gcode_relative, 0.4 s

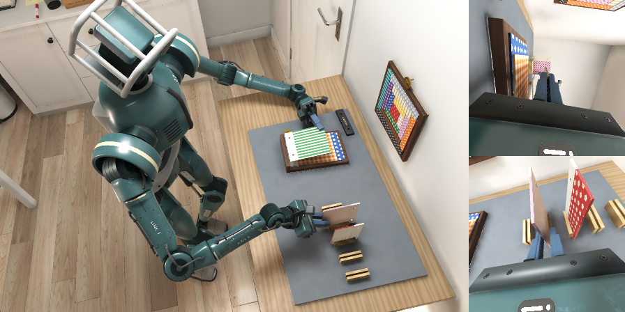R 608 -149 78, 75 33 -57, 40 -92 0, 14. L 561 216 89, 53 -84 5, -14 -3 99, 3. Base. Camera 561 -698 1237, -21 53 -82, 97 21 -11

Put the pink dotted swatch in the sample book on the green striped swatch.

T1 G91 G1 X0.1 Y0.5 Z-0.3
T2 G91 G1 X-0.8 Y-0.3 Z-4.9 A0.0 B0.0 C0.0 S0.0
